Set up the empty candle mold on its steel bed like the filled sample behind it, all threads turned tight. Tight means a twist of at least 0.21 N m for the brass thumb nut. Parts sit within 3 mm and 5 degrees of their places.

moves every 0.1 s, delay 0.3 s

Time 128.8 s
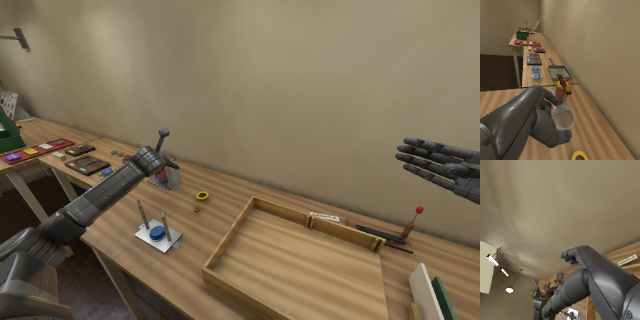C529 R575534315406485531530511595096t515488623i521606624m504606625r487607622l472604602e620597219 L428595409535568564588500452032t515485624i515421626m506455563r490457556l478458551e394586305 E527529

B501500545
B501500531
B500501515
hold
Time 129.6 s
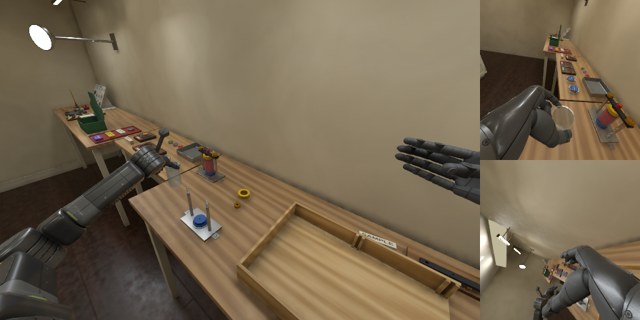C529 R575534315406485531530511595096t515488623i521606624m504606625r487607622l472604602e620597223 L428595409535568564588500452032t515485624i515421626m506455563r490457556l478458551e392586302 E527529

L501503481500502500500
L498505470500503500500
L496504464500504500500e480499471
L496505457500506500500e488523463
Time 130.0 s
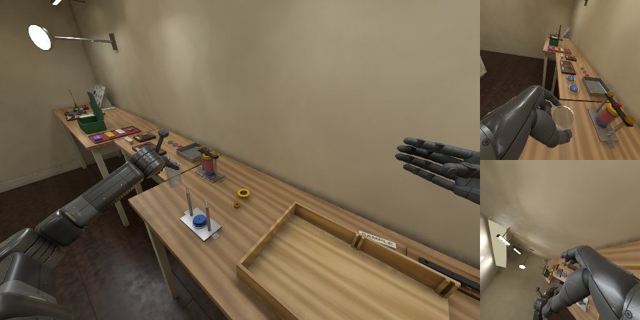C529 R575534315406485532530511595096t515488623i521606624m504606625r487607622l472604602e620597222 L428595407536568564588500452032t515485624i515421626m506455563r490457556l478458551e391586302 E527529

L494507451500507500500e495541455
L495509447500507500500
L499509445500507501500
L513511451500507501500
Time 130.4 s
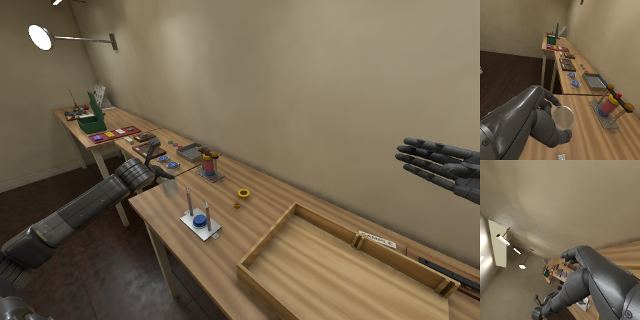C529 R575534315406485531530511595096t515488623i521606624m504606625r487607622l472604602e620597223 L427597395539568562585500447032t515485624i515421626m506455563r490457556l478458551e384587291 E527529

L527513461500507500500e502517474
L542515479500508500500e503507496
L549514497500508500500
L552512513500508500500
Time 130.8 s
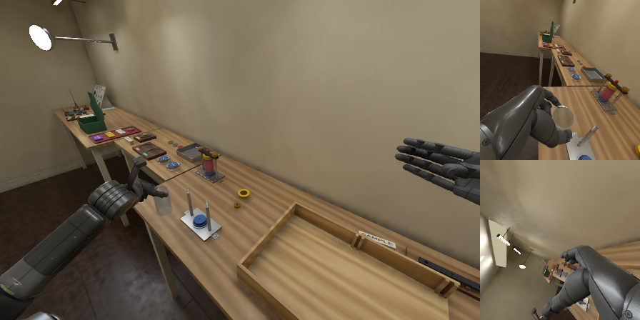C529 R575534315406485531530511595096t515488623i521606624m504606625r487607622l472604602e620597223 L429602374545568558579500439032t515485624i515421626m506455563r490457556l478458551e384600273 E527529

L549512521499507500500
L541511522499505500500
L531510518500503500500
L518509511
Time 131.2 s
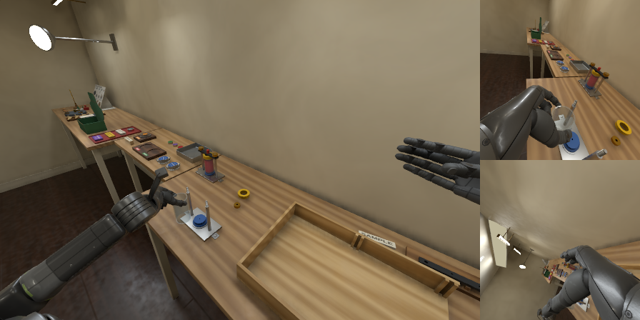C529 R575533315406485531530511595096t515488623i521606624m504606625r487607622l472604602e620597223 L444607372550568554573500432032t515485624i515421626m506455563r490457556l478458551e386602277 E527529

L507508504e505504503
L501506500e500500499
hold
hold
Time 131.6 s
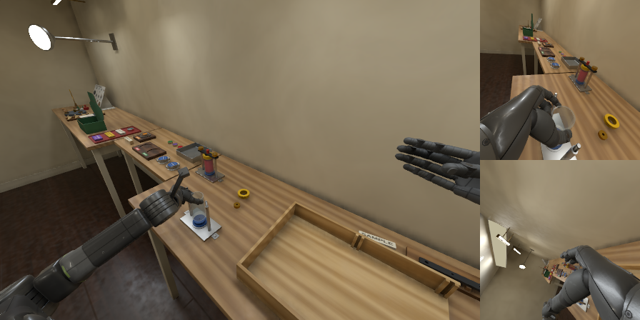C529 R575534315406485532530511595096t515488623i521606624m504606625r487607622l472604602e620597223 L457612379552568551570500429032t515485624i515421626m506455563r490457556l478458551e392604287 E527529

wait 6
L500500500
hold
hold
hold
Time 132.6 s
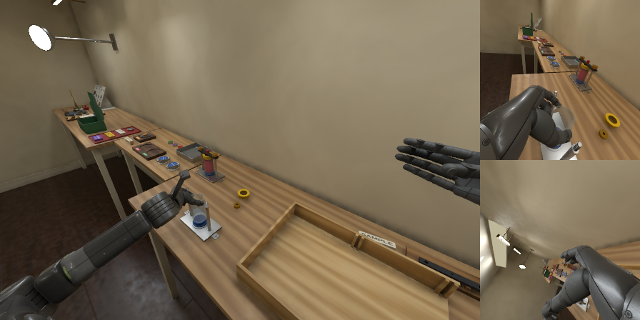C529 R575534315406485531530511595096t515488623i521606624m504606625r487607622l472604602e620597223 L457613379552568551570500429032t515485624i515421626m506455563r490457556l478458551e392604287 E527529

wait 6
L500500499
L500502499
L500504499
L500504499
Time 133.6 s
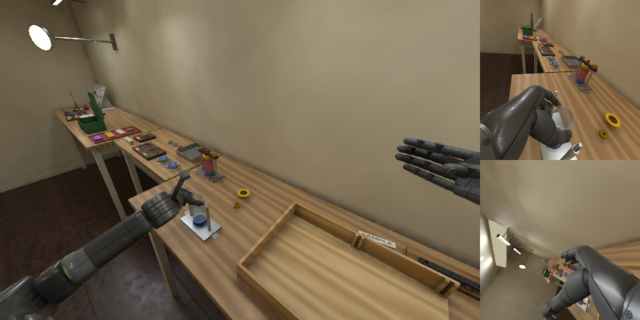C529 R575534315406485531530511595096t515488623i521606624m504606625r487607622l472604602e620597223 L457613379552568551570500429032t515485624i515421626m506455563r490457556l478458551e392604287 E527529

L500504499
L500504499
L500504499
L500504499
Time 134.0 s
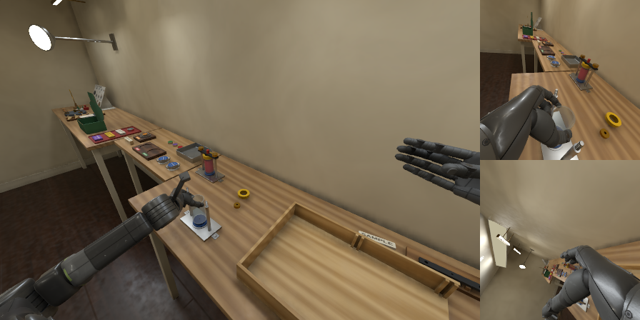C529 R575534315406485532530511595096t515488623i521606624m504606625r487607622l472604602e620597223 L457615379552568551570500428032t515485624i515421626m506455563r490457556l478458551e392605286 E527529

L500504500
L501504500
L501504499
L501503499
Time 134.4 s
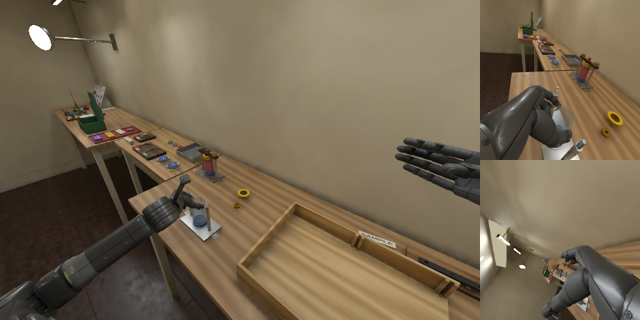C529 R575534315406485532530511595096t515488623i521606624m504606625r487607622l472604602e620597223 L457617379552568551570500429032t515485624i515421626m506455563r490457556l478458551e393605286 E527529

hold
hold
L500500499t501487498i501513498
L500499499t500496500i500504500
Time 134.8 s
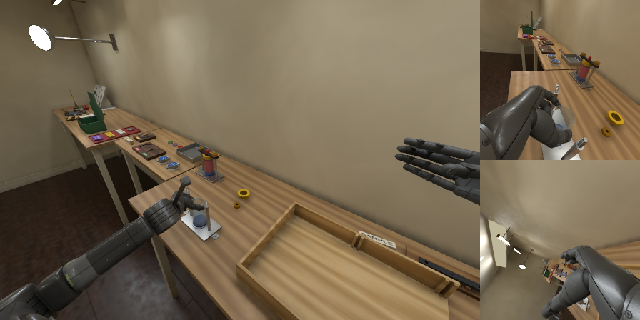C529 R575534315406485531530511595096t515488623i521606624m504606625r487607622l472604602e620597223 L457619379552568551570500429032t516485624i515421626m506455563r490457556l478458551e393606285 E527529

L499498499t500501500i500499500
L499497498t500501500i500499500
L497495497t500502500i500498500
L496493495t500502500i500498500
Lt500503500i500497500
Li500498500m500501503r500502502l500501502
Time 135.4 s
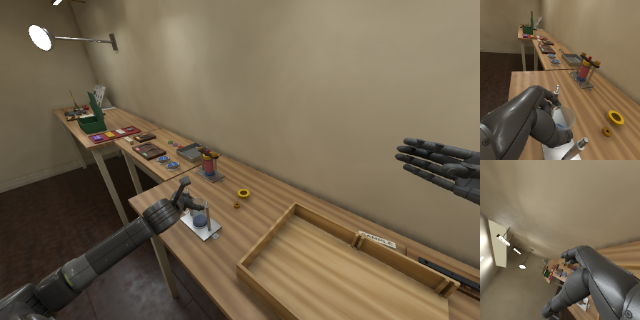C529 R575534315406485532530511595096t515488623i521606624m504606625r487607622l472604602e620597223 L457618379552568551570500429035t516487625i515419626m506455563r490457556l478458551e393606285 E527529

Lt499501500m500501506r500501504l500501503
Lr500503505l501502506
Lm500500506r500501506l500501504
L500492499t500505500i500495500m500500506r500500504l500500503
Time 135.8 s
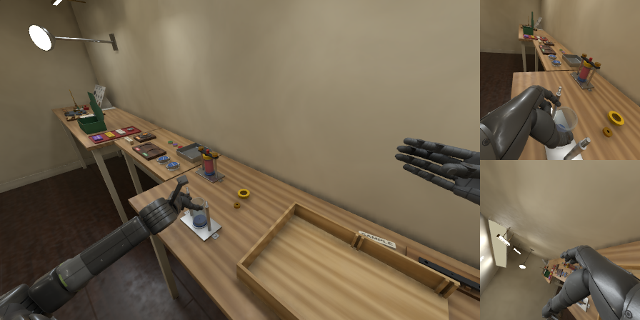C529 R575534315406485531530511595096t515488623i521606624m504606625r487607622l472604602e620597223 L456617378552568551570500429039t516490625i515417626m506455563r490457556l478458551e391605284 E527529

L500481499r500500504l500500502e496491506
L503468502r500500502e497486515
L507459507m500500501r500500502e502484525
L517461516l500500501
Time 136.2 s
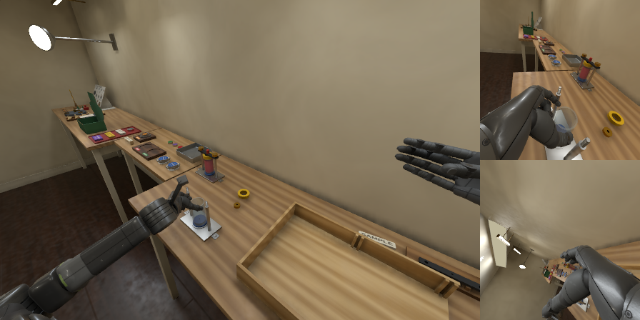C529 R575534315406485531530511595096t515488623i521606624m504606625r487607622l472604602e620597223 L456616378552568551570500429040t515491625i515416626m506456571r490460563l478460557e391605284 E527529

L528475526500499500500r500500501
L538491535499499500500
L542502538499498500500l501501501
L542508538499498501500
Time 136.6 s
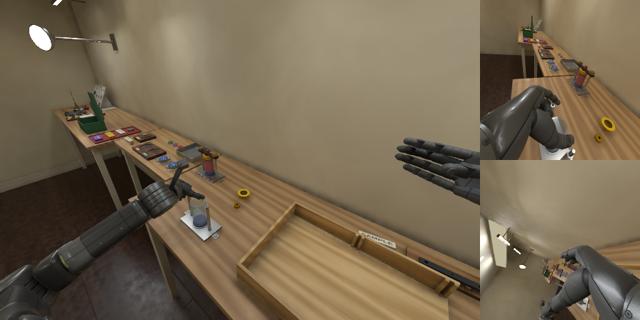C529 R575534315406485532530511595096t515488623i521606624m504606625r487607622l472604602e620597223 L458603381552568551570500429046t515495625i515412626m506456574r490459565l478460558e393600293 E527529

L541514536
L539518534500498501500e547507522
L537523533500498501500e544505518
L534529531500498501500e542505513
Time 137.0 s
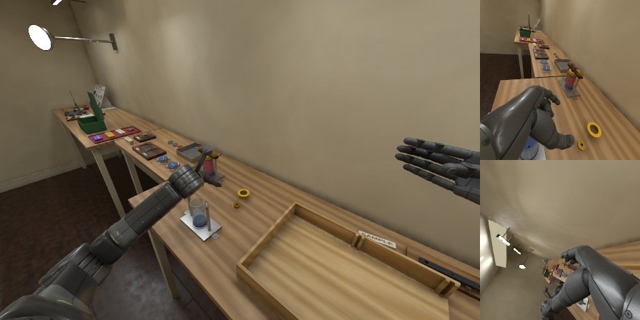C529 R575534315406485532530511595096t515488623i521606624m504606625r487607622l472604602e620597222 L473602394551569551572499430046t515495625i515412626m506456574r490460566l479461559e411604307 E527529

L531536528500498500500e540506509
L525539523500498500500
L518539517500498500500
L510533509
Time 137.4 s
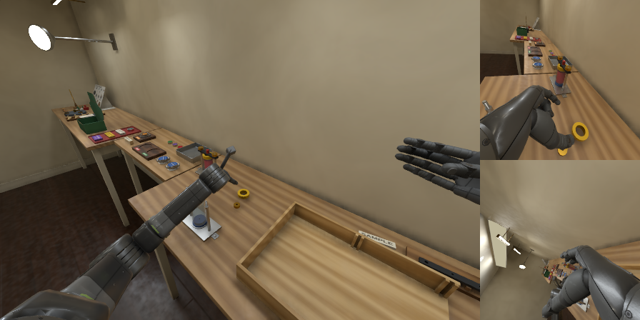C529 R575534315406485532530511595096t515488623i521606624m504606625r487607622l472604602e620597222 L487611408548571552573500432046t515495625i515412626m506456574r490460566l479461559e428606315 E527529

L504525504500499500500
L500516501
L500509500
L500505499
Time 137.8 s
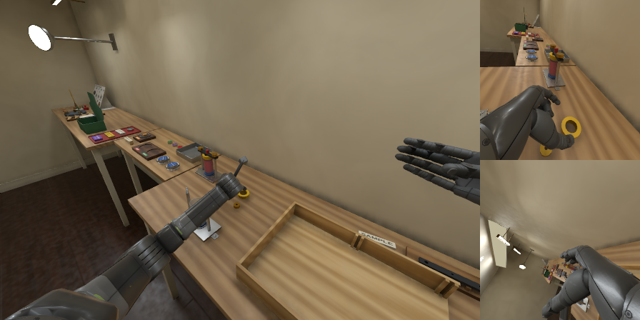C529 R575534314406485532530511595096t515488623i521606624m504606625r487607622l472604602e620597222 L495625415547571552574500433046t515495625i515412626m506456574r490460566l479461559e439609316 E527529

hold
L499500499
hold
hold
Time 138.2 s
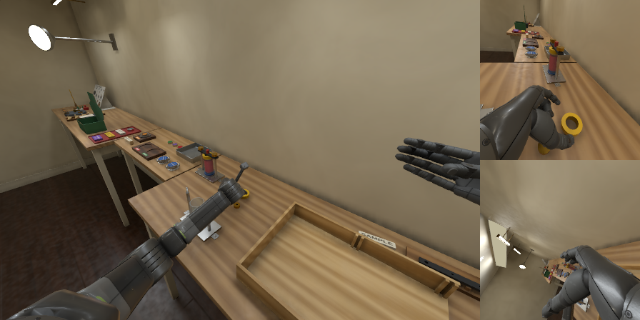C529 R575534314406485532530511595096t515488623i521606624m504606625r487607622l472604602e620597222 L496630416547571552575500433046t515495625i515412626m506456574r490460566l479461559e440610315 E527529

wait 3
L499499499
hold
hold
L503506504
L507514508
L511522512
L511522512
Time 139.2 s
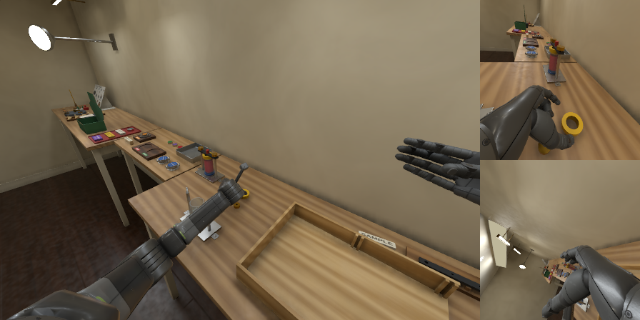C529 R575534314406485531530511595096t515488623i521606624m504606625r487607622l472604602e620597222 L495631416547571553575500434046t515495625i515412626m506456574r490460566l479461559e440611315 E527529

L509518510
L506512507
L504506504
L502504502
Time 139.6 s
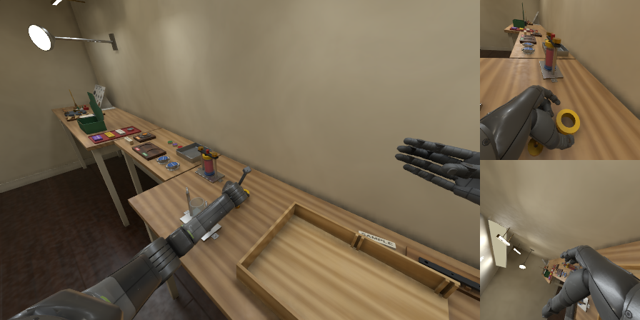C529 R575534314406485532530511595096t515488623i521606624m504606625r487607622l472604602e620597222 L499638420547571552575500433046t515495625i515412626m506456574r490460566l479461559e446610316 E527529

hold
hold
hold
Lt500498500i500502500
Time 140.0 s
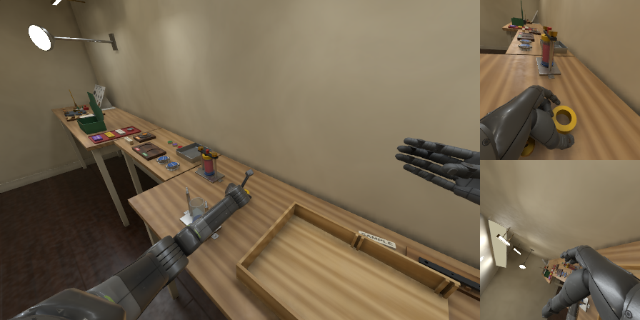C529 R575534314406485532530511595096t515488623i521606624m504606625r487607622l472604602e620597222 L501642422547571552575500433046t515495625i515412626m506456574r490460566l479461559e450610316 E527529

Lt500492500i500507500
Lt500489500i500511500
Lt500489500i500510500
Lt500498500i500503500
Lt500492499i501508499m500500498r500500498l500500498
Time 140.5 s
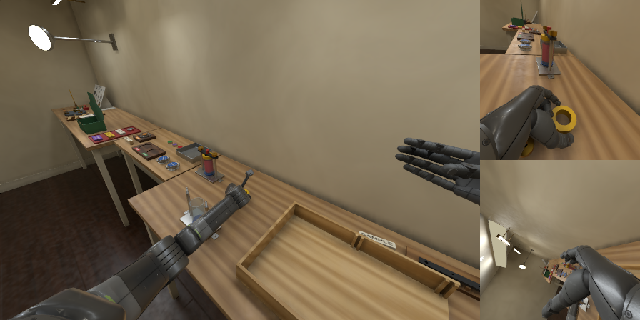C529 R575534314406485532530511595096t515488623i521606624m504606625r487607622l472604602e620597222 L501642422547571553575500434040t515491625i515416626m506456574r490460566l479461559e450610316 E527529

Lt500485498i501515498m500500497r500500497
Lt501484498m500500497l501500497
Lt501481497i501518497m500500497r500500497
Lm500500497r500500497l501499497
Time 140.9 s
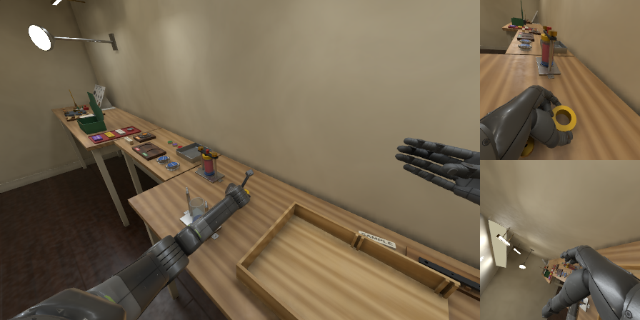C529 R575534314406485532530511595096t515488623i521606624m504606625r487607622l472604602e620597222 L501642422547571553575500434035t515488625i515420626m506456573r490460565l479461558e450610316 E527529

L500498499m500500497
L499490499i502518497m500500497r500500497l500500498
L499480499m500500497l500500498e495494505
L497467498m500500497r500499497l500500498e491491507
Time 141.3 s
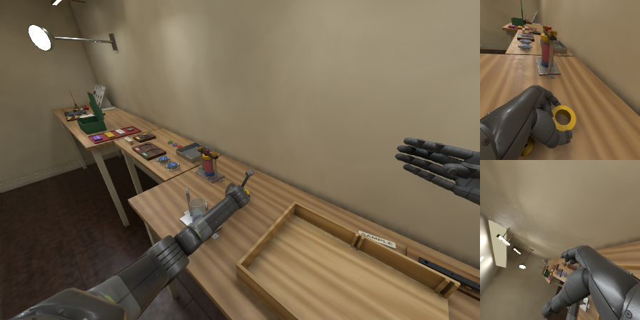C529 R575534314406485531530511595096t515488623i521606624m504606625r487607622l472604602e620597222 L501642422547571553575500434033t515487624i514420625m506456570r490460562l479461556e450610316 E527529

L496458496
L493451492499501500500m500499497l500499499
L488448488r499499498l500499499
L483449483500502501500
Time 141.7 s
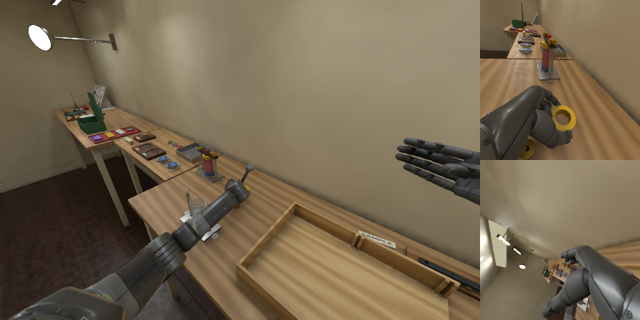C529 R575534314406485531530511595096t515488623i521606624m504606625r487607622l472604602e620597222 L501634422547571553575500434034t515487624i514421625m506456565r491459558l479460553e448608318 E527529

L478452479e472493501
L473458474500502500500r500498499l500499499e467494499
L469463470e463495495
L466471467499502500500
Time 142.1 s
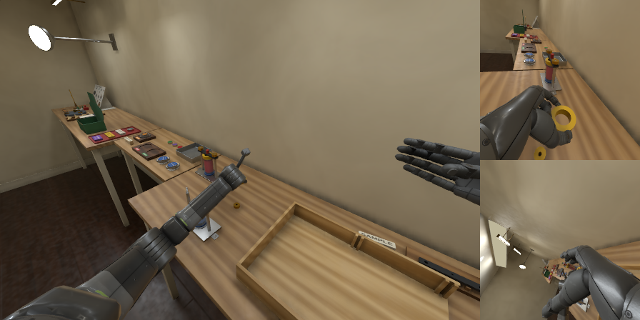C529 R575534314406485531530511595096t515488623i521606624m504606625r487607622l472604602e620597222 L496615417547572552574500432034t515487624i514421625m506455563r490458556l479459552e442605319 E527529

L464475464
L462483463500502500500
L461489461e452497478
L460496461e449495473
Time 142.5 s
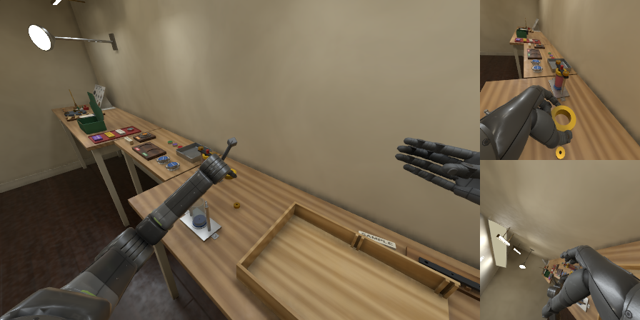C529 R575534314406485531530511595096t515488623i521606624m504606625r487607622l472604602e620597222 L484602406548572551572500431034t515487624i515421625m506455563r490457556l478458551e429604317 E527529

L459503461499501500500
L461512463499502500500
L465519466
L475523474500501500500
